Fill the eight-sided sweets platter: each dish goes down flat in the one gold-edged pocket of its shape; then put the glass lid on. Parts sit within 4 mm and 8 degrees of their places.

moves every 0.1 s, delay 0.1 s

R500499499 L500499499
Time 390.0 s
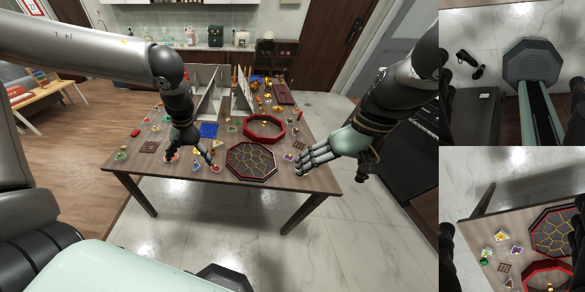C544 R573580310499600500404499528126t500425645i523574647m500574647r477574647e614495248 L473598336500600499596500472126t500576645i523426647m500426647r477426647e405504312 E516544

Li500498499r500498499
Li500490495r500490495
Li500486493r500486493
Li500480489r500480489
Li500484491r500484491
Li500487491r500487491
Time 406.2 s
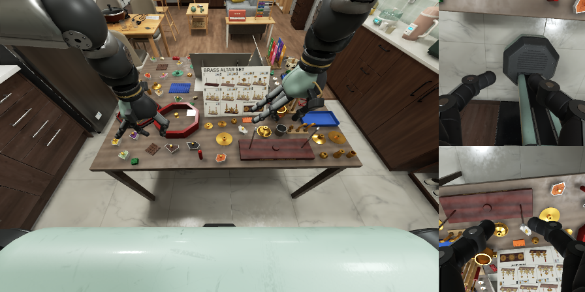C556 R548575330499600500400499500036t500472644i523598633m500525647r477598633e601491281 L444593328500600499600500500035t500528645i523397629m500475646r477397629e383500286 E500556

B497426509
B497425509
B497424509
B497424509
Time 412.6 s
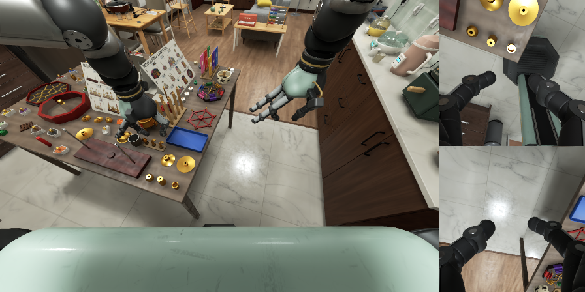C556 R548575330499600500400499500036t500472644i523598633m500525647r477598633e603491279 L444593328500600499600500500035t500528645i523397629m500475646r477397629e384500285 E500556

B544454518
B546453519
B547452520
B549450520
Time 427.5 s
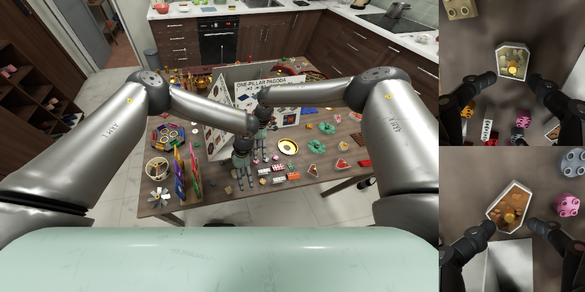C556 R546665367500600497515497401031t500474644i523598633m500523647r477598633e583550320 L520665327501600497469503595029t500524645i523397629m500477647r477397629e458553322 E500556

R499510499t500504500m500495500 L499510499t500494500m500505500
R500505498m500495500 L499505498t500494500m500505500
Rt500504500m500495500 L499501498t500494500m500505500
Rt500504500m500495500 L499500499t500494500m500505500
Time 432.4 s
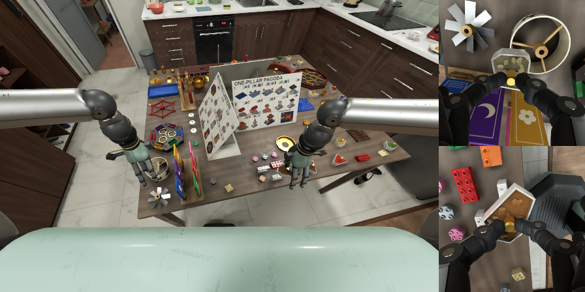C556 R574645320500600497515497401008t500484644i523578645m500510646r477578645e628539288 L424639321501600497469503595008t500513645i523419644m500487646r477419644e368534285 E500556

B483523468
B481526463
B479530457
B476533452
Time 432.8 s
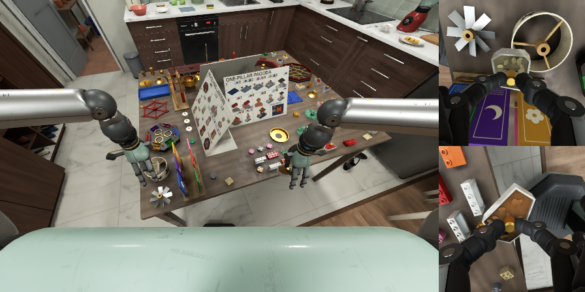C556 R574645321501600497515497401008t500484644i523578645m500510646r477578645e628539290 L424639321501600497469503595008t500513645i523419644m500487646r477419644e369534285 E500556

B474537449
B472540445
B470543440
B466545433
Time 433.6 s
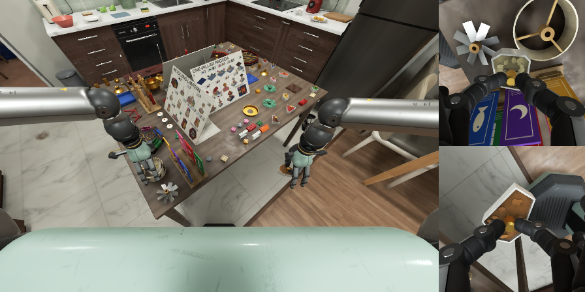C556 R576645322500600497515497401008t500484644i523578645m500510646r477578645e629539293 L425639323501600497469503595008t500513645i523419644m500487646r477419644e371534288 E500556

B463559422
B461560420
B460561417
B461562414
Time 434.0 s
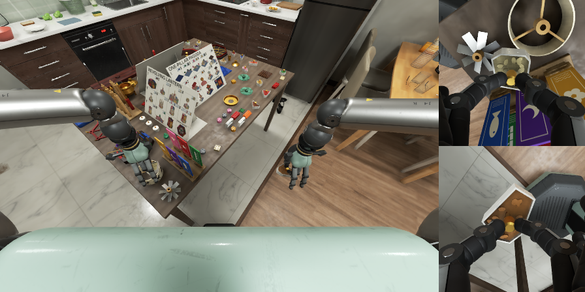C556 R573645320500600497515497401008t500484644i523578645m500510646r477578645e627539291 L423639320501600497469503595008t500513645i523419644m500487646r477419644e368535282 E500556

B460562414
B459562416
B457563414
B458562413
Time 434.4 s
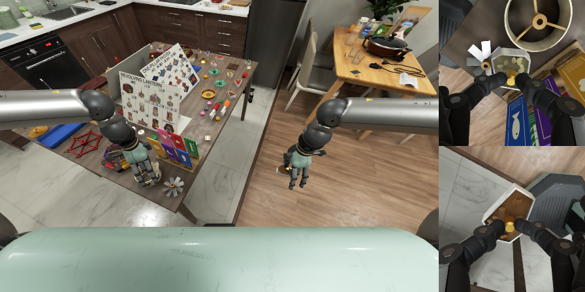C556 R574644321501600498515498401008t500484644i523578645m500510646r477578645e630539295 L424639322501600498469503595008t500513645i523419644m500487646r477419644e370535285 E500556

B459561413
B460561415
B460560417
B460559419
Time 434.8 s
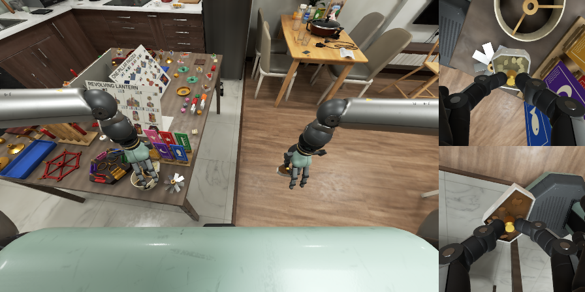C556 R574645321500600497515497401008t500484644i523578645m500510646r477578645e628539293 L424639321501600497469503595008t500513645i523419644m500487646r477419644e369534285 E500556

B461559421
B462560424
B464559424
B465552427
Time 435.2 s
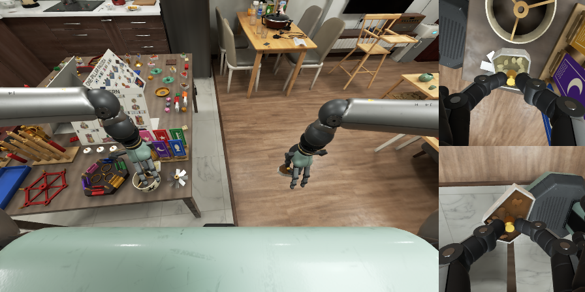C555 R578644322501600498515497401008t500484644i523578645m500510646r477578645e635540293 L428639322502600497469503595008t500513645i523419644m500487646r477419644e376534288 E500556

B467547430
B468545433
B469543438
B470542441
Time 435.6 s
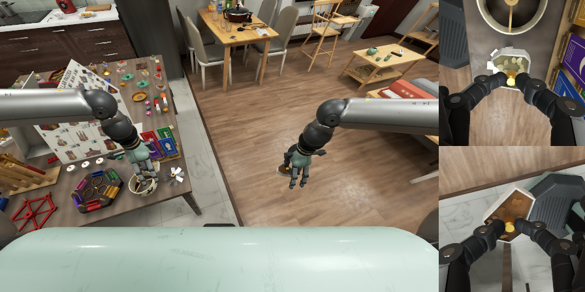C556 R574645321500600497515497401008t500484644i523578645m500510646r477578645e628539291 L424639321501600497469503595008t500513645i523419644m500487646r477419644e369534285 E500556

B472539445
B475535450
B477532454
B480528460
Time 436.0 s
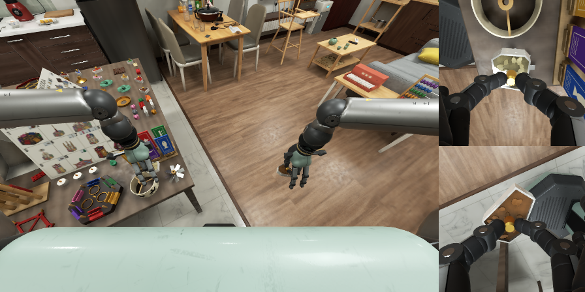C556 R574644321501600497515497401008t500484644i523578645m500510646r477578645e629539291 L424639322501600497469503595008t500513645i523419644m500487646r477419644e370534286 E500556

B482524465
B485521470
B487518475
B490514481
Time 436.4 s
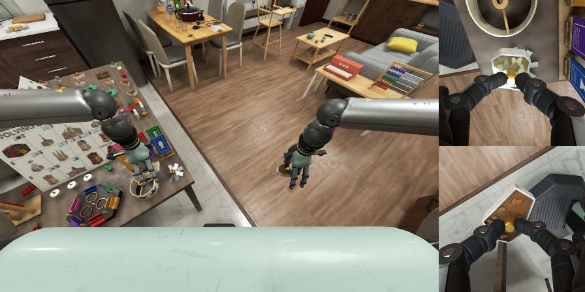C556 R574644321501600497515497401008t500484644i523578645m500510646r477578645e629539289 L424639322501600497469503595008t500513645i523419644m500487646r477419644e370534286 E500556

B492510486
B496505492
B498502497
hold
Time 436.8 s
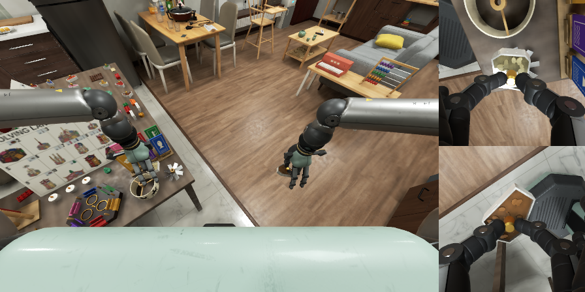C556 R575644321501600497515497401008t500484644i523578645m500510646r477578645e629539287 L424639322501600497469503595008t500513645i523419644m500487646r477419644e370534287 E500556

hold
hold
hold
hold
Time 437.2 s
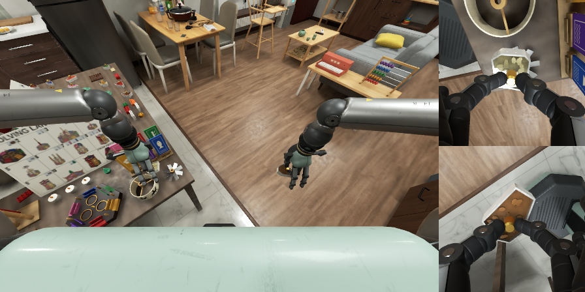C556 R574645321501600497515497401008t500484644i523578645m500510646r477578645e628539286 L424639321501600497469503595008t500513645i523419644m500487646r477419644e369534286 E500556

B499502500
B496504499
B494507499
B491510498
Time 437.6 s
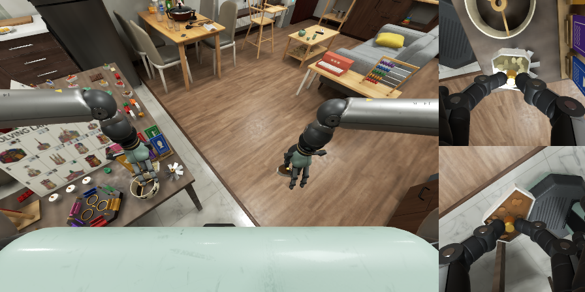C556 R574645320501600497515497401008t500484644i523578645m500510646r477578645e628539286 L424639321501600497469503595008t500513645i523419644m500487646r477419644e369534286 E500556

B489514498
B486516497
B484519497
B482521497
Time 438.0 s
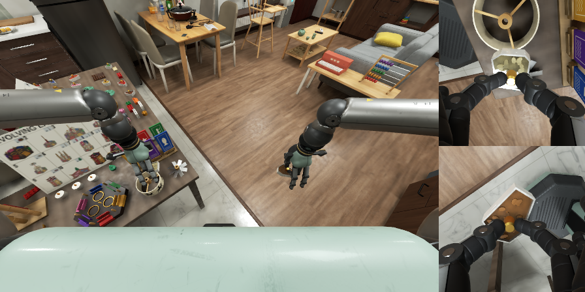C556 R574645320501600497515497401008t500484644i523578645m500510646r477578645e629539287 L424639321501600497469503595008t500513645i523419644m500487646r477419644e370534286 E500556

B480524496
B477527496
B475529495
B473532495
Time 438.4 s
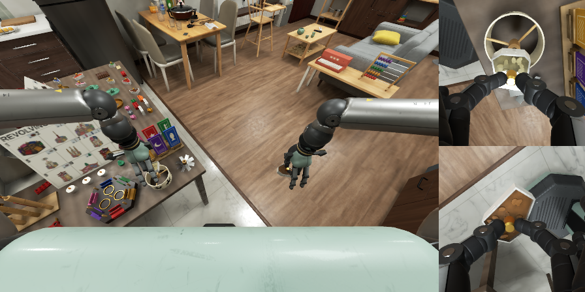C556 R574645320501600497515497401008t500484644i523578645m500510646r477578645e629539287 L424639321501600497469503595008t500513645i523419644m500487646r477419644e370534287 E500556

B471534494
B469536494
B467539494
B465541494
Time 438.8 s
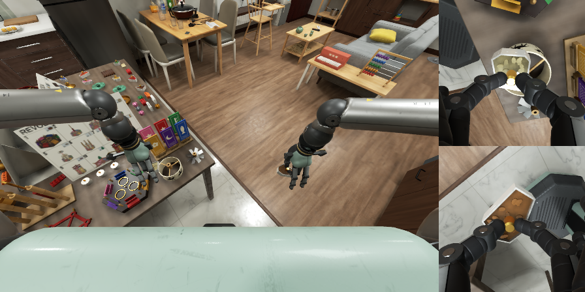C556 R574645320501600497515497401008t500484644i523578645m500510646r477578645e630539288 L424639321501600497469503595008t500513645i523419644m500487646r477419644e371534287 E500556

B464543493
B462545493
Lm500519491 B460547493
B459548492
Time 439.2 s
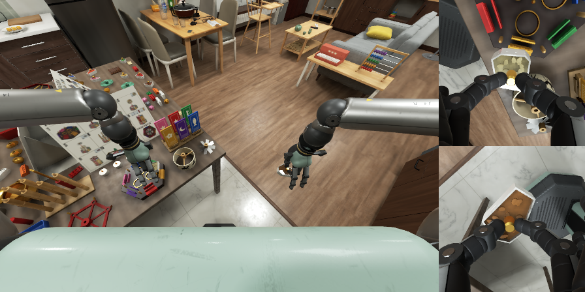C556 R574645320501600497515497401008t500484644i523578645m500510646r477578645e630539289 L424639321501600497469503595008t500513645i523419644m500487646r477419644e371534288 E500556

B458550492
B457551492
B455553492
B455554491
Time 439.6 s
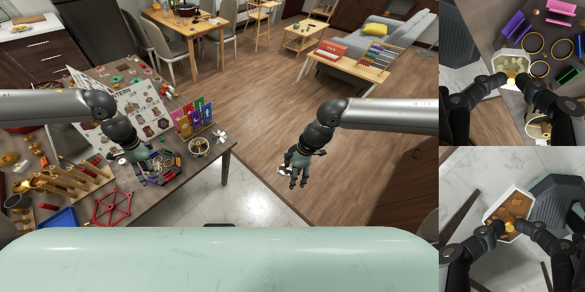C556 R574645321501600497515497401008t500484644i523578645m500510646r477578645e631539289 L424639321501600497469503595008t500513645i523419644m500487646r477419644e371534288 E500556

B454555491
B453556491
B452557491
B451558491
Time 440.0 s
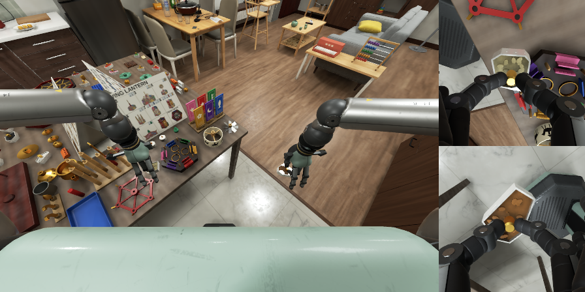C556 R574645321501600497515497401008t500484644i523578645m500510646r477578645e628539286 L424639321501600497469503595008t500513645i523419644m500487646r477419644e369534286 E500556

B451558491
B451558491
B451558490
B451558490
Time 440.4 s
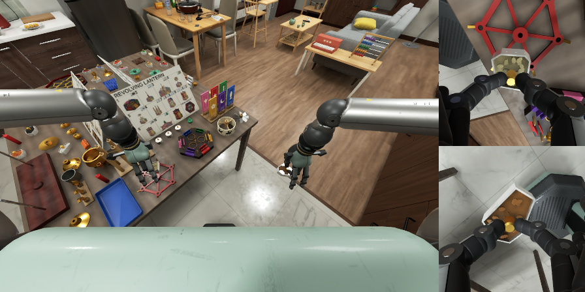C556 R574645321501600497515497401008t500484644i523578645m500510646r477578645e631539290 L424639321501600497469503595008t500513645i523419644m500487646r477419644e372534288 E500556

B451558491
B451558491
B451558491
B452557491
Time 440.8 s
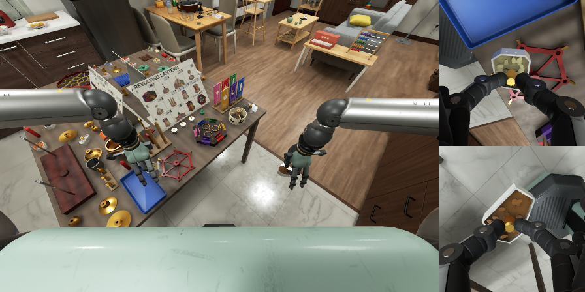C556 R574645321501600497515497401008t500484644i523578645m500510646r477578645e631539290 L424639321501600497469503595008t500513645i523419644m500487646r477419644e372534288 E500556

B452556491
B453555491
B454554491
B455554492
